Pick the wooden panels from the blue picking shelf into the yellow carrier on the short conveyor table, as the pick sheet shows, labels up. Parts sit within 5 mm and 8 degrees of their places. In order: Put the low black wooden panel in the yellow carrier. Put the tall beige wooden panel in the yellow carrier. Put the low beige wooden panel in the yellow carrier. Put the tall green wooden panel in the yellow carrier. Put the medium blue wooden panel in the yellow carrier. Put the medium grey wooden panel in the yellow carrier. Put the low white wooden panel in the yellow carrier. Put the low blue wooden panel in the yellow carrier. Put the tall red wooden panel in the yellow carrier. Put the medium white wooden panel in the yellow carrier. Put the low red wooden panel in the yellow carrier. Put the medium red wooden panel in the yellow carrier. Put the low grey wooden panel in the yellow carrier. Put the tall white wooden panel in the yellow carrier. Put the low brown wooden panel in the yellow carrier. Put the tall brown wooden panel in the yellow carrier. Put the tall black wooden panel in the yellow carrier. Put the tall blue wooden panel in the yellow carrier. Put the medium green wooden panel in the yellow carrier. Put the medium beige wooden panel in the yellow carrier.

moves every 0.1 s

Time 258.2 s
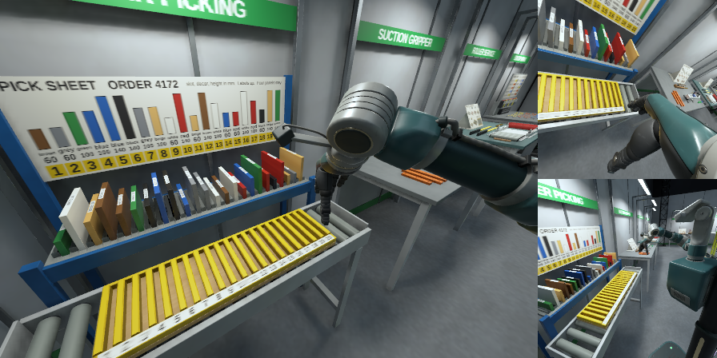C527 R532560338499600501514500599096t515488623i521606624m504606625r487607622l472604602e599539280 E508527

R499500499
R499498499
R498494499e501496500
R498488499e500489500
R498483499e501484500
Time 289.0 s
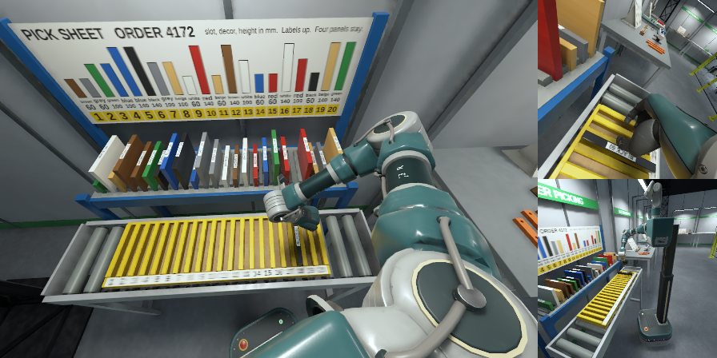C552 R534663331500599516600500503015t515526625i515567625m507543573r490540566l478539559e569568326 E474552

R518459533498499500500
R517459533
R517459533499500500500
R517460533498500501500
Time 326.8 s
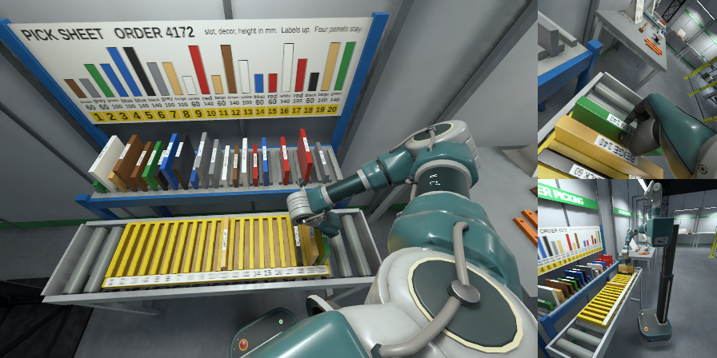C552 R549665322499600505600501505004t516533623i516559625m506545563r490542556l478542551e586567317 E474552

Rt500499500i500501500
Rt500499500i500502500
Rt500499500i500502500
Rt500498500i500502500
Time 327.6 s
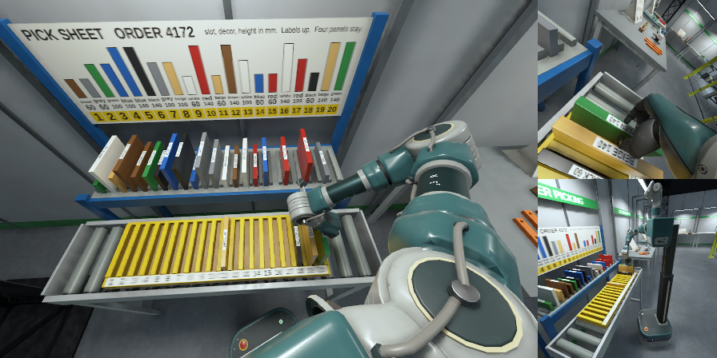C552 R549665322499600505600501505014t515526624i515567625m506544567r490541560l478540554e586567317 E474552

Rt500500501r500500504l500500503
Rm500500502r500500504l500500502
R499494499m500500502l500500502
R499483499m500500502r500500502
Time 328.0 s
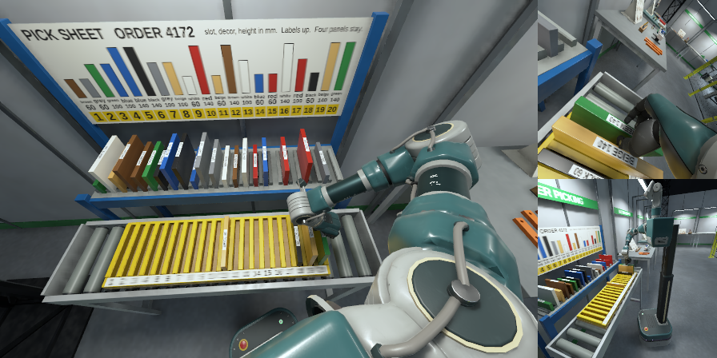C552 R549664322499600505600501505014t515526625i515568625m506543572r490540565l478540558e586567317 E474552

R499470502501500500500m500500502
R499460507503500501500r500500501
R499457512505500501500m500501501
R499460515506500500500
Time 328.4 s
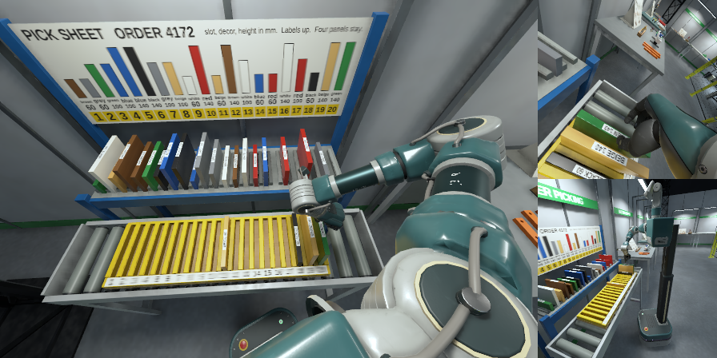C552 R549650325498600508600502505014t515526625i515568625m507543573r490540566l478540559e592561313 E474552

R498466515506500500500
R498471514506500500500
R499477510504500500500
R499483508503500500500
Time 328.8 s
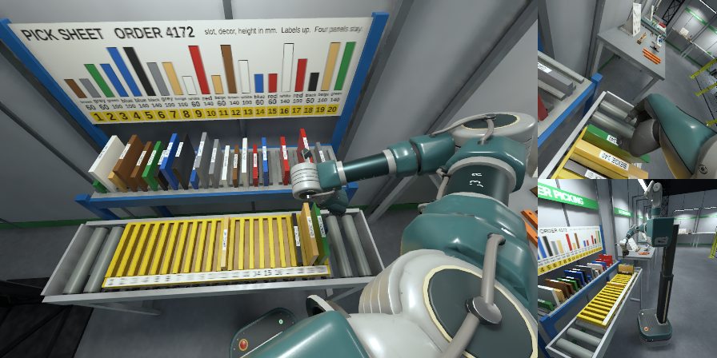C552 R548638331497599515600502505015t515526625i515568625m507544574r490540566l478540559e596557310 E474552

R499489504502500500500
hold
hold
hold
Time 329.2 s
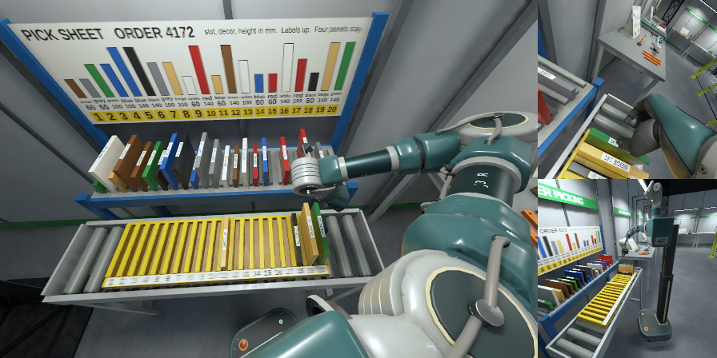C552 R548635333497598517600502505015t515526625i515568625m507544574r490540566l478540559e596556310 E474552

B501502500
B506509500
B512520500
B519531500
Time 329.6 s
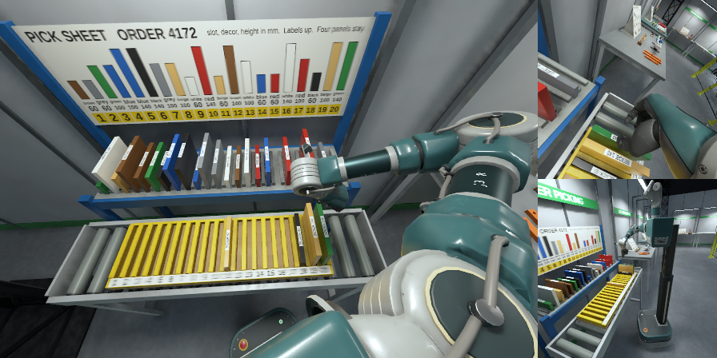C552 R547635332497598517600502505015t515526625i515568625m507544574r490540566l478540559e596556310 E474552

B524541501
B529549501
R499500500 B533555501
B535558501
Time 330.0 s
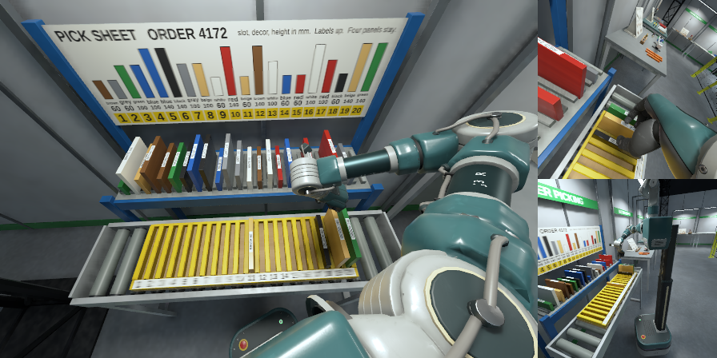C552 R548635333497598517600502505015t515526625i515568625m507544574r490540566l478540559e599556310 E474552

B536560501
B535560501
B534557501
B532553501
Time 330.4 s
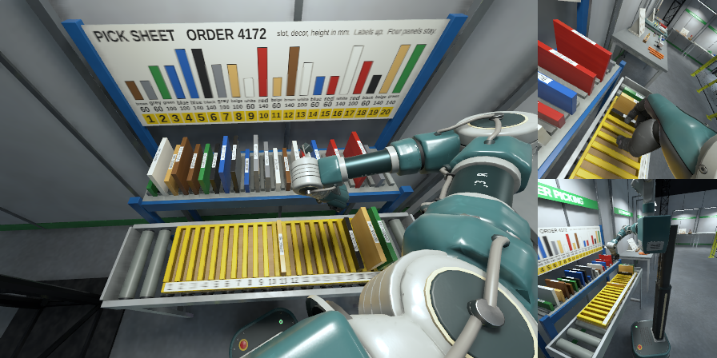C552 R548635333497598517600502505015t515526625i515568625m507544574r490540566l478540559e600556310 E474552

B528546500
B523539500
B517529500
B511519501
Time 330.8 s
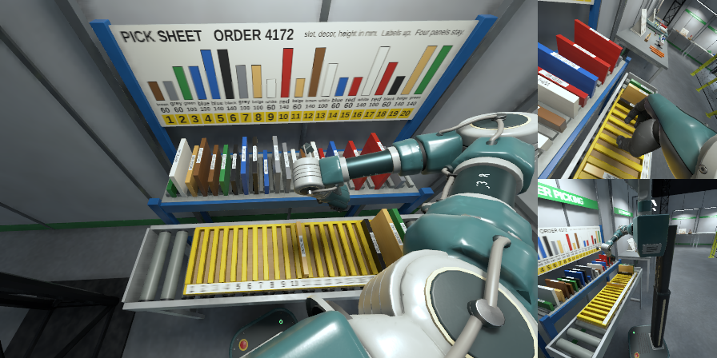C552 R549635332497599517600502505015t515526625i515568625m507544574r490540566l478540559e599556309 E474552

hold
hold
hold
hold
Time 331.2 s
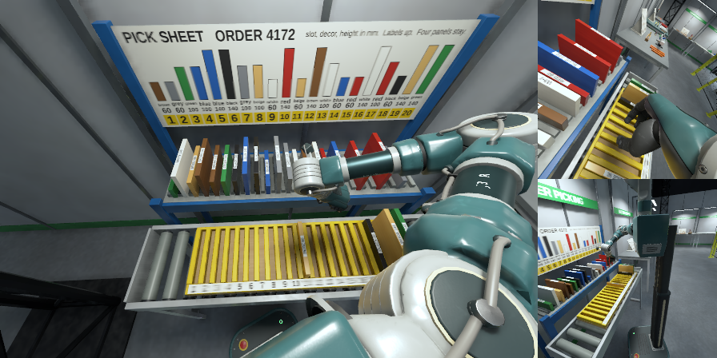C552 R549635333497598517600502505015t515526625i515568625m507544574r490540566l478540559e596556309 E474552

hold
hold
hold
hold
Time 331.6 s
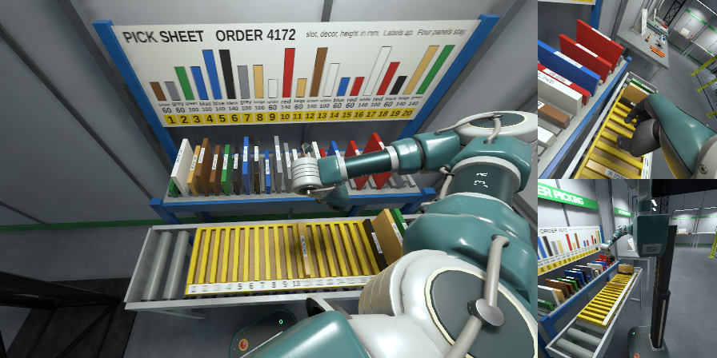C552 R548635333497598517600502505015t515526625i515568625m507544574r490540566l478540559e596556310 E474552

hold
R505499511499500500500
R511499526498500500500
R517498540497500500500
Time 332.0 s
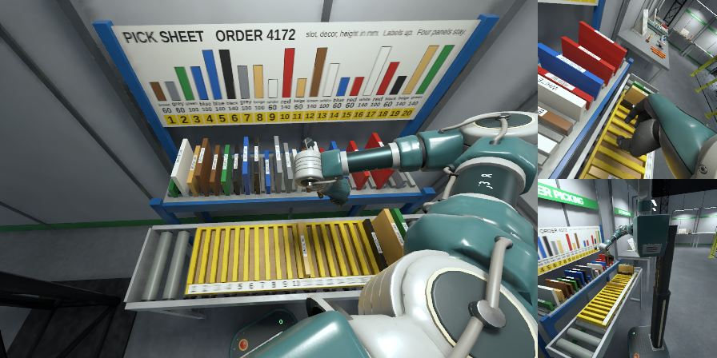C552 R551635340497599515600502505015t515526625i515568625m507544574r490540566l478540559e597556309 E474552

R520498546496500500500
R522498549497500500500
R522499550498501500500
R522500549
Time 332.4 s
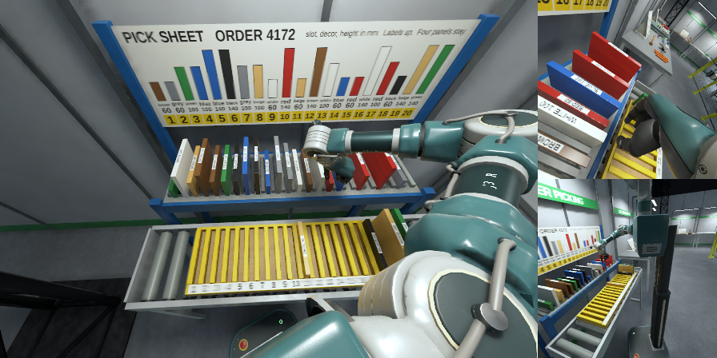C552 R560635360497599510600503504015t515526625i515568625m507544574r490540566l478540559e597555309 E474552

R522501549
R521501546501499499500
R519501542e487499512
R516501536e487499511
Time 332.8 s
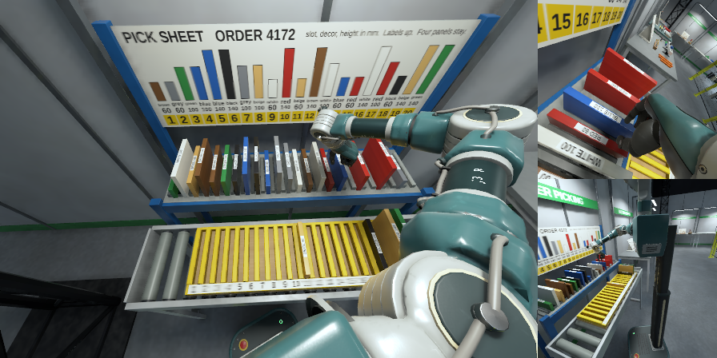C552 R569636378498599510600502505015t515526625i515568625m507544574r490540566l478540559e593555313 E474552

R513500530e489500509
R509500521e491502507
R506500515e492501506
R503499508
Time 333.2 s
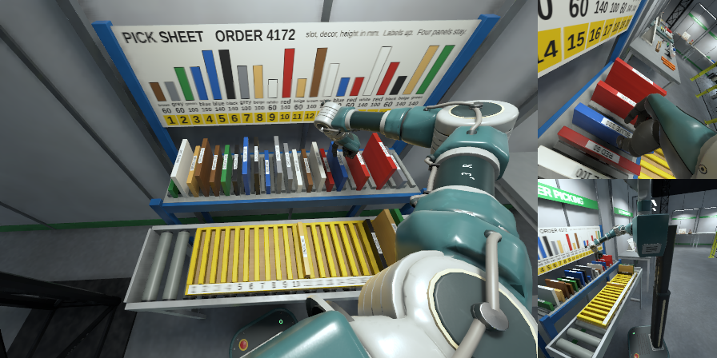C552 R572636387497599510600502505015t515526625i515568625m507544574r490540566l478540559e589555316 E474552

hold
hold
hold
R500505498
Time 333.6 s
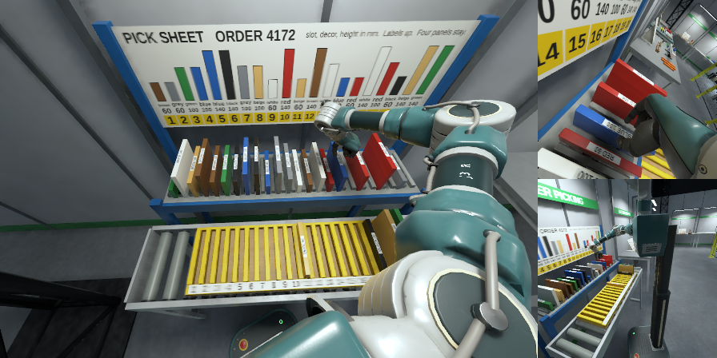C552 R572637387498599511600502505015t515526625i515568625m507544574r490540566l478540559e589555316 E474552

R500512498501500499500
R499516498
R499516498501500500500
R500513498
